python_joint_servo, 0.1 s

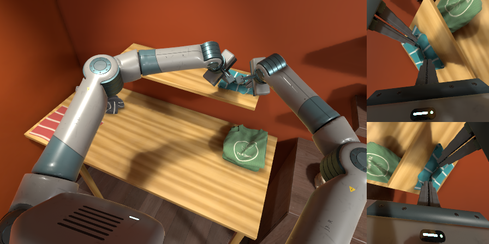R joints 101 21 -88 71 -104 65 -65, 872 -68 395, 61 22 -76, 64 41 64, 3. L joints 108 15 -101 70 81 -58 -57, 870 20 395, 63 -19 -75, -65 40 -65, 3. Torso joints 738. Base. Camera 70 -114 983, 62 26 -74, 41 -91 2
right.servo_j([1.767, 0.369, -1.528, 1.245, -1.817, 1.126, -1.141])
right.gripper.move(0.003)
left.servo_j([1.892, 0.260, -1.769, 1.215, 1.417, -1.014, -0.999])
left.gripper.move(0.003)
torso.move(0.738)
base.move(0.000, 0.000, 0.000)

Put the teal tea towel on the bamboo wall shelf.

right.servo_j([1.768, 0.371, -1.527, 1.248, -1.816, 1.128, -1.139])
right.gripper.move(0.016)
left.servo_j([1.891, 0.263, -1.766, 1.217, 1.421, -1.013, -1.009])
left.gripper.move(0.016)
